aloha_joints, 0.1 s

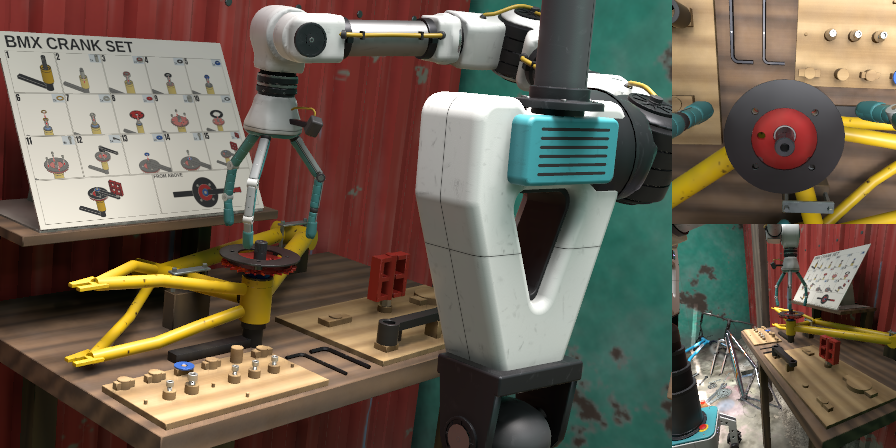R joints 111 30 -98 110 103 -86 8, 549 -39 181, 0 0 -100, 33 94 0, 134, tips 0 -73 200, 64 37 200, -64 37 200. Torso joints 308. Base. Camera -675 800 531, 76 -61 -22, -60 -79 11
[1.929, 0.516, -1.706, 1.917, 1.801, -1.498, 0.145, 0.77, 0.000, -0.073, 0.200, 0.064, 0.037, 0.200, -0.064, 0.037, 0.200, 0.308, 0.000, 0.000, 0.000]

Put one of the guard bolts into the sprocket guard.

[1.934, 0.516, -1.703, 1.912, 1.809, -1.503, 0.142, 0.77, 0.000, -0.073, 0.200, 0.064, 0.037, 0.200, -0.064, 0.037, 0.200, 0.308, 0.000, 0.000, 0.000]
